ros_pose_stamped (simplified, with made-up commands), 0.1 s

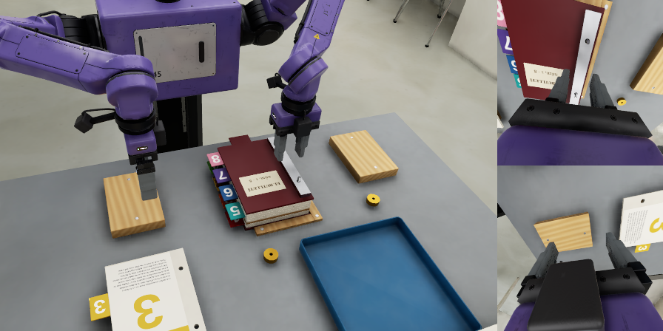R 470 -143 136, 0 0 -100, 100 -1 0, 94. L 450 178 103, -1 0 -100, 0 100 0, 40. Base. Camera 1090 -183 726, -68 28 -68, 33 94 6
right_pose: {position: {x: 0.4699, y: -0.1430, z: 0.1362}, orientation: {x: -0.710, y: -0.704, z: -0.001, w: 0.000}}
right_gripper: {position: 0.0940}
left_pose: {position: {x: 0.4498, y: 0.1777, z: 0.1032}, orientation: {x: 0.001, y: -1.000, z: 0.000, w: 0.004}}
left_gripper: {position: 0.0403}
base: {forward: 0.0000, left: 0.0000, turn_left: 0.000}

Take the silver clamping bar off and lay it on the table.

right_pose: {position: {x: 0.4701, y: -0.1430, z: 0.1360}, orientation: {x: -0.710, y: -0.704, z: -0.001, w: 0.000}}
left_pose: {position: {x: 0.4506, y: 0.1779, z: 0.0999}, orientation: {x: 0.001, y: -1.000, z: 0.000, w: 0.004}}
